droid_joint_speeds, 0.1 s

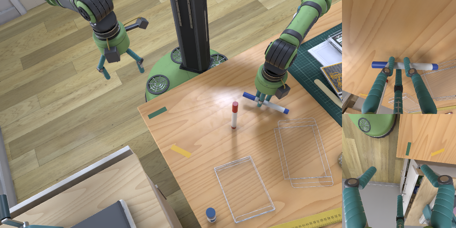R joints 100 -1 -79 69 -84 103 -108, 477 68 974, 0 0 -100, 0 100 0, 102. L joints -38 78 31 110 84 -85 38, 342 451 778, 2 -10 -100, -42 90 -9, 24. Torso joints 620. Camera 873 503 1636, -39 -32 -87, -40 91 -16

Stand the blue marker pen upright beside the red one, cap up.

[0.00, 0.00, 0.00, -0.01, 0.00, 0.00, -0.01, 0.00, 0.18, -0.17, 0.16, -0.41, 0.57, -0.19, -0.31, 0.81, 0.000]
